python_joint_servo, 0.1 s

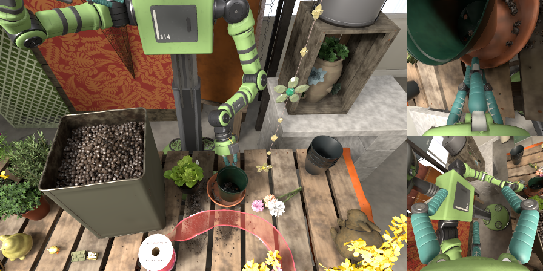R joints 97 46 -43 94 -30 94 -29, 329 -103 644, -35 80 -48, 93 37 -5, 102. L joints 8 24 -36 104 -8 -80 45, 480 205 29, 53 23 -81, 14 -97 -19, 12. Torso joints 891. Camera 970 96 867, -63 0 -78, 1 100 -2
right.servo_j([1.687, 0.797, -0.754, 1.648, -0.527, 1.637, -0.500])
right.gripper.move(0.102)
left.servo_j([0.142, 0.410, -0.632, 1.819, -0.132, -1.390, 0.783])
left.gripper.move(0.012)
torso.move(0.891)

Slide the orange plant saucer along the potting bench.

right.servo_j([1.688, 0.794, -0.756, 1.646, -0.529, 1.637, -0.501])
left.servo_j([0.141, 0.404, -0.627, 1.821, -0.140, -1.397, 0.795])
left.gripper.move(0.000)
